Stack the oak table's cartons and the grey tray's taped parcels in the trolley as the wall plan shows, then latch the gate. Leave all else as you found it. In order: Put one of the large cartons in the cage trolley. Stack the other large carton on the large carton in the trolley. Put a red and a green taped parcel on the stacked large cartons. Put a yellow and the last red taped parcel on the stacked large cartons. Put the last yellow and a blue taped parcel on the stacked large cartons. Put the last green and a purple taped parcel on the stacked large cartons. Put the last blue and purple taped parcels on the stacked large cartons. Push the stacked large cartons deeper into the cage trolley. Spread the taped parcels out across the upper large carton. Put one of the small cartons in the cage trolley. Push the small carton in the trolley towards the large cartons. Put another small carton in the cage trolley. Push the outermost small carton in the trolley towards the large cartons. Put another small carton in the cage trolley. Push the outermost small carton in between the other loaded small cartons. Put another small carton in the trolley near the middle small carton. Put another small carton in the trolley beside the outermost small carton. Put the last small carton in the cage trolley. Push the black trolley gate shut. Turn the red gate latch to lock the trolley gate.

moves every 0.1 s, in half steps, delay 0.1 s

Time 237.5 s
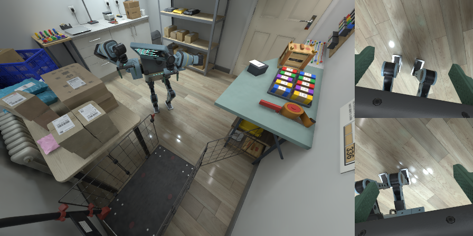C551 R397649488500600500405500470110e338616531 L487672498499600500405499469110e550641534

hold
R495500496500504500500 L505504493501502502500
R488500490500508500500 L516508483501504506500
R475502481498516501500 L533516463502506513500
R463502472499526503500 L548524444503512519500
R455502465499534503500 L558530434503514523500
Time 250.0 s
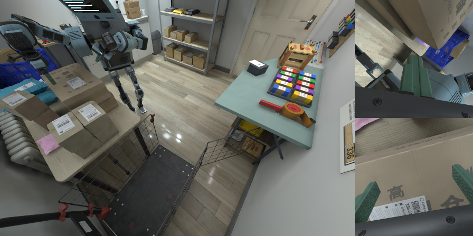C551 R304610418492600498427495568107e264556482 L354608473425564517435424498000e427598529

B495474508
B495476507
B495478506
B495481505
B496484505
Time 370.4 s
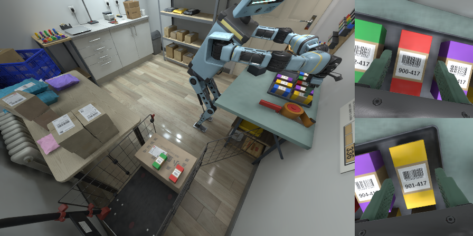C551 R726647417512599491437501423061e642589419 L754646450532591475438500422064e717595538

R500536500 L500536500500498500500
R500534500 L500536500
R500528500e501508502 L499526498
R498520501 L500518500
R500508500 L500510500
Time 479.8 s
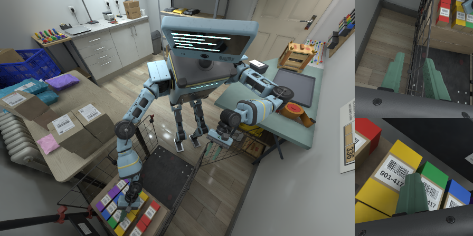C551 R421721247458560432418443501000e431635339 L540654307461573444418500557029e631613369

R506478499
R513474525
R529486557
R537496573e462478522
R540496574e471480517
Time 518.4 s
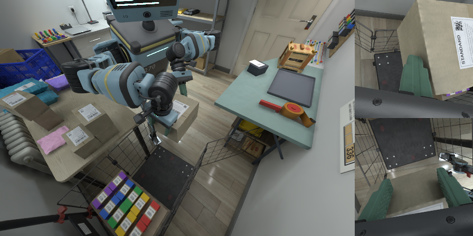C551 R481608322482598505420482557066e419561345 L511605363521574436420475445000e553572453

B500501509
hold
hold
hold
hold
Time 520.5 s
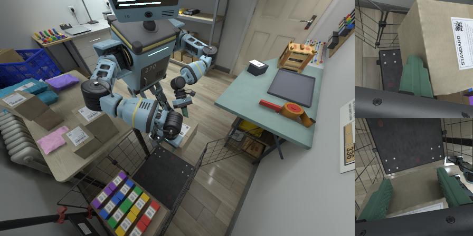C551 R486653323481598505419482555066e424581342 L515651365523575438422476442000e553597455

R510536515 L484530490
R512514514 L483510489
R511504512
hold
R512498514
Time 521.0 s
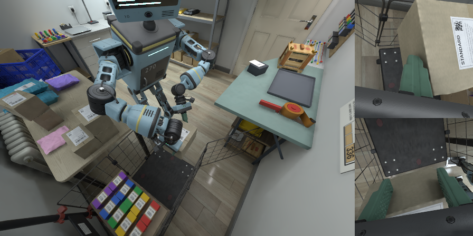C551 R485663323481598505419482555066e425585342 L515660365522574437421476443000e552602455

hold
R512496514 L486488489
hold
Re505498497 L485488488e500506496
R511496512e503502496 Le501512493
Re500508496 Le504514494
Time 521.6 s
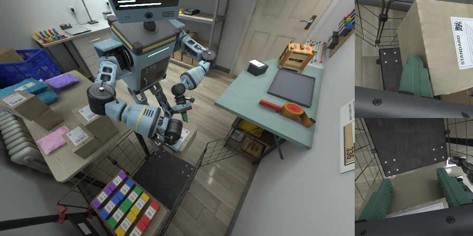C551 R485663323481598505419482555066e425585342 L515660365522575437421476443000e552603455

R514492513499502498500e500508496 Le504510494
R512494514e500512496 Le505514493
Re500514496 Le505514493
Re500516496 Le504516491
Re500518496 Le505518493
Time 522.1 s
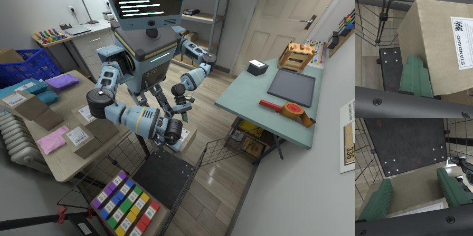C551 R485663323481598505419482556066e424589340 L515660365523575437422476443000e554607454

Re500518496 Le505518493
Re501518497 Le504516491
Re501520497 L486486489e504518491
R513494512e501522497 Le504520491
Re503522496 Le503522492
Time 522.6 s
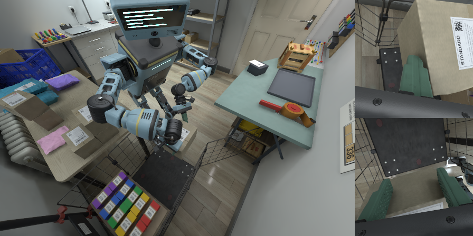C551 R486663323481598505419482556066e422596339 L515660365523575437422476443000e557613453

Re504520498 Le503520492
Re504520498 Le502518490
Re504522498 Le502522490
Re504522498 Le502522490
Re504524498 Le502522490
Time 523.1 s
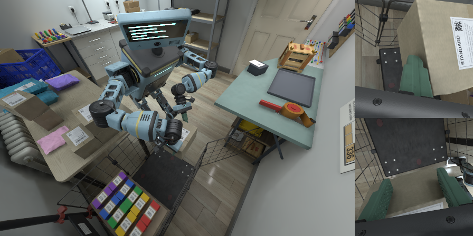C551 R486663323481598505419482555066e421602338 L515660364523575437422476443000e558618452

Re505524497 L484490490e502522490
Re505524497 Le502520490
Re505524497 Le499522489
Re506522499 Le499520489
R511496512e508522498 Le499520489
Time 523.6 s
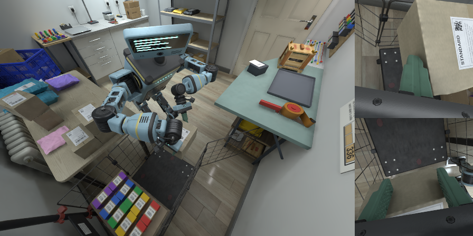C551 R486662324481598505419482555066e420609337 L515660364523575437422476443000e559624450

Re508522498 L484492490e499520489
Re508520498 Le499520489
R511496512e508518498 Le499518489
Re509514500 Le497514490
Re509512500 L486492489e498512492
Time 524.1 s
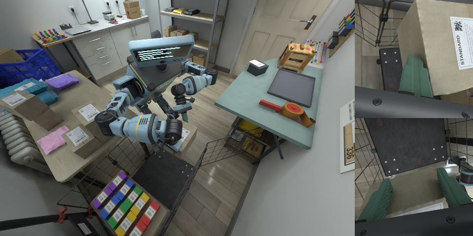C551 R486663324481598505419482555066e420616336 L515660365523575437422475443000e560629448

R511496512 Le499512494
R511498512e509508500 L484492490496506502500e496510493
R511498512500500500500e509504500 L484492490e496506493
Re509502500 Le497506495
hold
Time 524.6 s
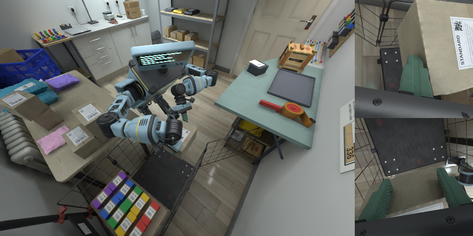C551 R486663324481598505419482555066e421619336 L515660364523575438422476442000e561632447

hold
hold
R511512512 L488510490
R513530512 L491530491496508505500
R517558511 L495554489497508508500
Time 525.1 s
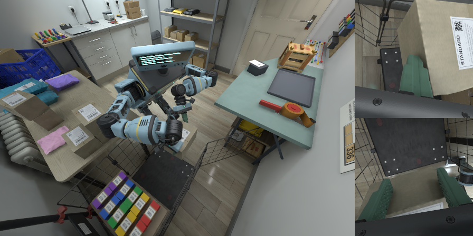C551 R486665324481598505419482555066e421620336 L515662364522575438422476443000e561633447

R520580512 L496574488498508510500
R520594512 L497586490498510510500
R521598514499500498500e513532495 L497590490498510510500
R521600514e521532496 L496594488499510512500
R523598515e523536497 L496592488497510513500
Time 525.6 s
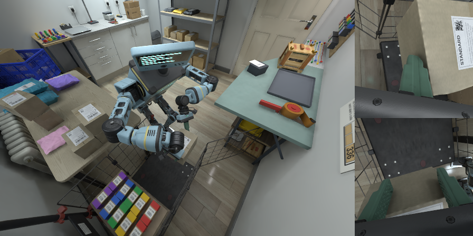C551 R489688323481598505419482556066e423628334 L518685364516578439421473444000e564646450

R523600515e526542498 L496590488497510513500
R522600516e527542500 L495592487499508512500
R519600515e528540502 L491590487498508510500
R515600517e526542502 L486590487497508511500
R509602518e522546504 L479592486497508511500
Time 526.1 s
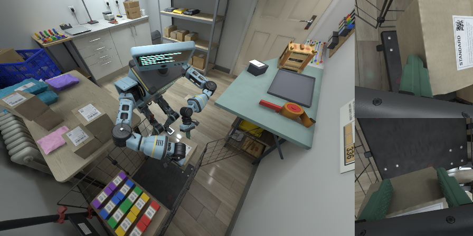C551 R491715323481598505420481556066e428639333 L521713364508581442422469446000e565661454

R506600520e521546505 L475590486498506510500
R501600520e519548506 L469588484497506508500
R499602521e518550509 L467590483497506508500
R501602520e524550512 L467586483496506509500
R502602521e528552515 L467586483496506509500
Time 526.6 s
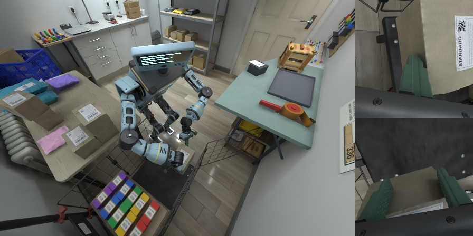C551 R489743323481598505420482557066e431652335 L519741364503584445423467445000e560676456

R502602521 L466588482496506509500
R502600521 L465584480496506509500
R506590524 L468574481496506509500
R510584524 L469566480
R514570522 L473552478
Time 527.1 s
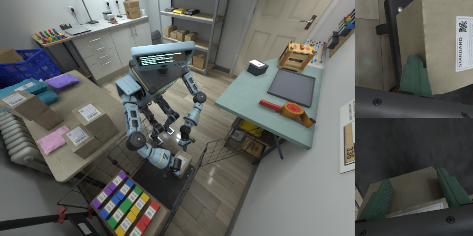C551 R486769323481598505420482558066e437668339 L516767364499585448425465444000e549688455

R515558524e533536526 L474540480
R517542525e531524520 L476524479
R517528525 L476510479
hold
hold
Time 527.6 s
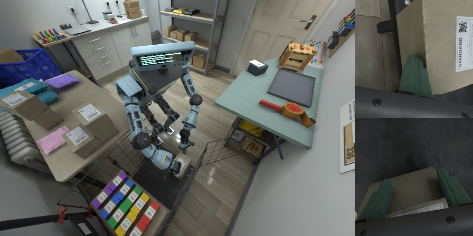C551 R485781323482598505420482558066e442677345 L515779364500585448424466444000e541694455

R519502524 L476484479
hold
R517504525 L476486479
R517510525502494499500 L474492480492504506500
R516518523502492499500 L473498482492502506500
